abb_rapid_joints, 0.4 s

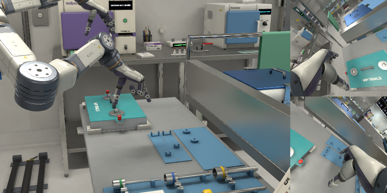R joints 19 64 -25 125 36 -81 57, 488 -338 162, 0 0 -100, 97 -26 0, 72, tips 15 -12 123, 15 106 124, 6 44 74, -10 40 66, -21 39 59. L joints 98 27 -80 112 65 -96 82, 520 32 358, 0 0 -100, -100 0 0, 96, tips 15 12 123, 21 -106 124, 4 -106 125, -13 -107 122, -28 -104 102. Torso joints 797. Base. Camera -17 -1381 526, 45 85 -29, 88 -47 -1
T_ROB_R: MoveAbsJ [19.3,63.7,-25.2,125.0,36.2,-80.7,57.4], vmax, fine, tool0;
T_ROB_R: g_MoveTo 71.9;
T_ROB_R: Set_thumb [15.3,-12.3,122.9];
T_ROB_R: Set_index [15.3,105.5,123.8];
T_ROB_R: Set_middle [6.0,43.7,74.2];
T_ROB_R: Set_ring [-10.3,39.9,66.0];
T_ROB_R: Set_little [-21.3,39.4,59.2];
T_ROB_L: MoveAbsJ [97.9,26.6,-79.9,111.9,64.6,-96.1,81.7], vmax, fine, tool0;
T_ROB_L: g_MoveTo 96.0;
T_ROB_L: Set_thumb [15.1,12.0,123.1];
T_ROB_L: Set_index [21.1,-105.6,124.2];
T_ROB_L: Set_middle [4.0,-106.2,125.3];
T_ROB_L: Set_ring [-12.5,-106.9,121.5];
T_ROB_L: Set_little [-28.1,-104.4,102.2];
Set_torso [797.3];
Set_base [0.0,0.0,0.0];

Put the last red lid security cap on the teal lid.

Stop;
